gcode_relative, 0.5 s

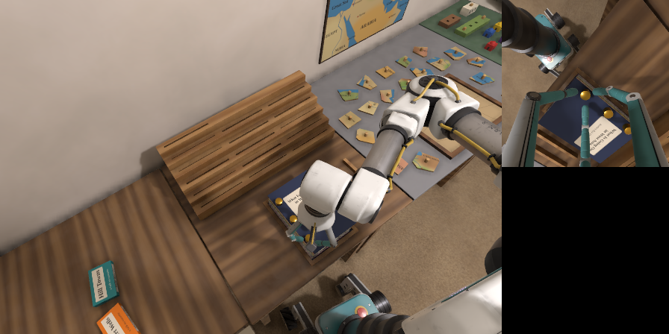R 315 84 849, 0 0 -100, 94 35 0, 36, tips 0 -24 200, 21 12 200, -21 12 200. Base. Camera 125 276 1607, 52 -15 -84, -41 -91 -9

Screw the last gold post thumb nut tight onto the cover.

G91 G1 X37.2 Y-19.3 Z69.1 A0.0 B0.0 C0.0 S80.0
M100 (thumb) 0.0 -18.3 0.1
M100 (index) 16.3 9.5 0.1
M100 (middle) -16.3 9.3 0.1
